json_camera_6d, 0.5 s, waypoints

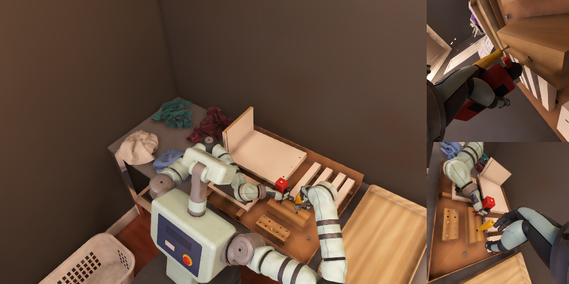R 348 231 1268, 9 72 69, -7 -69 72, 34, tips 12 16 105, 18 63 105, 3 63 105. L 323 209 1508, 68 -33 66, -73 -42 54, 14, tips 11 -19 106, 18 -50 100, 4 -40 97. Base. Camera 1373, -9 -72 -69
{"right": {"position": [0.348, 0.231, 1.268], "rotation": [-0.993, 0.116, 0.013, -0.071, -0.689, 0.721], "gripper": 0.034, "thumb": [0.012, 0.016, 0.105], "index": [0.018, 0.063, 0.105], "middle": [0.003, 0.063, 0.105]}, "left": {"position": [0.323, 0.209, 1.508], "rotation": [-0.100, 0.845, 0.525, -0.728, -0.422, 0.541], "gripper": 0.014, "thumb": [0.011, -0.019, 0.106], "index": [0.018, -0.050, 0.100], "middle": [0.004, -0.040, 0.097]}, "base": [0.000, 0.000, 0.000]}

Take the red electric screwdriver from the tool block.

{"right": {"position": [0.348, 0.231, 1.268], "rotation": [-0.993, 0.117, 0.013, -0.071, -0.688, 0.722], "gripper": 0.034, "thumb": [0.012, 0.016, 0.104], "index": [0.018, 0.063, 0.106], "middle": [0.002, 0.063, 0.105]}, "left": {"position": [0.322, 0.209, 1.508], "rotation": [-0.104, 0.843, 0.528, -0.727, -0.427, 0.538], "gripper": 0.001, "thumb": [0.011, -0.039, 0.103], "index": [0.016, -0.029, 0.089], "middle": [0.005, -0.030, 0.089]}, "base": [0.000, 0.000, 0.000]}
